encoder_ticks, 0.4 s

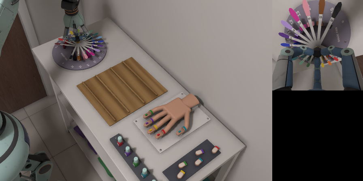R joints -32 43 84 -6 46 -93, 473 310 882, 1 0 -100, -62 78 0, 22, tips 0 -20 133, 16 9 133, -16 9 132. Torso joints 281. Base. Camera 70 -758 1829, 37 52 -77, 82 -57 0
1681,2534,3009,1983,2574,995,22,0,-20,133,16,9,133,-16,9,132,281,0,0,2048

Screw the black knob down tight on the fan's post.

1683,2536,3009,1987,2571,585,32,0,-24,133,21,12,133,-20,12,132,281,0,0,2048
